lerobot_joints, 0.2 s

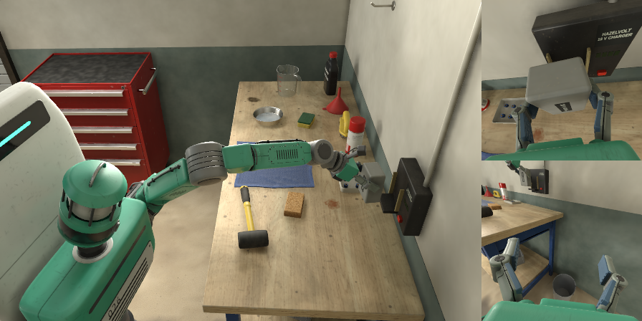R joints 130 85 37 144 -23 14 113, 435 -238 96, 71 69 -12, 68 -72 -12, 116. L joints 137 -14 -44 80 77 -26 134, 725 483 244, 78 29 -56, 35 -94 0, 74. Torso joints 227. Base. Camera 630 -529 1057, -25 76 -61, 96 28 -4
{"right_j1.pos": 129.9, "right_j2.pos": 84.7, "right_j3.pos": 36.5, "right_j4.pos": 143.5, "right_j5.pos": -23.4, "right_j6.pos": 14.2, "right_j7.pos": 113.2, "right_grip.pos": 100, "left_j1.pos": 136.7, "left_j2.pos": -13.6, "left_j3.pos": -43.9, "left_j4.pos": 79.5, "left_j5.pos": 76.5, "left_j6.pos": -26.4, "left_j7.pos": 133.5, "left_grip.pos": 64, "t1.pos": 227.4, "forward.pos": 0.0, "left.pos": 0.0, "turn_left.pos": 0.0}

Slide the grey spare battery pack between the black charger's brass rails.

{"right_j1.pos": 130.0, "right_j2.pos": 84.9, "right_j3.pos": 36.5, "right_j4.pos": 143.6, "right_j5.pos": -23.4, "right_j6.pos": 14.1, "right_j7.pos": 113.0, "right_grip.pos": 100, "left_j1.pos": 136.9, "left_j2.pos": -13.7, "left_j3.pos": -43.8, "left_j4.pos": 79.6, "left_j5.pos": 76.6, "left_j6.pos": -26.3, "left_j7.pos": 133.4, "left_grip.pos": 56, "t1.pos": 227.5, "forward.pos": 0.0, "left.pos": 0.0, "turn_left.pos": 0.0}
